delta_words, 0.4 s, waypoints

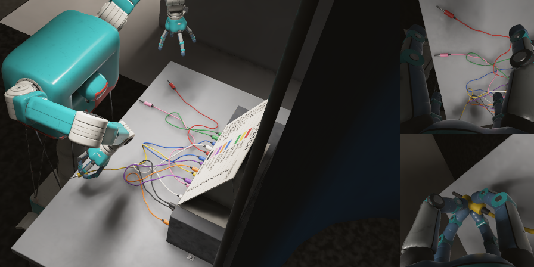R -243 1421 1028, -63 71 -32, 77 49 -40, 9, tips 0 -7 118, 17 0 122, 0 15 122, -5 0 116. L 64 1216 1558, 15 99 -7, 93 -11 35, 126, tips 0 73 123, 73 0 123, 0 -73 123, -73 0 123. Base. Camera 1513, 10 74 66, 99 -13 0

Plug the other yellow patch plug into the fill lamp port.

R right 0 tipaway 0 close 9t500505497i477500486m500479487r509500494 L left 1 tipaway 0t500500500i500500500m500500500r500500500 B501499516
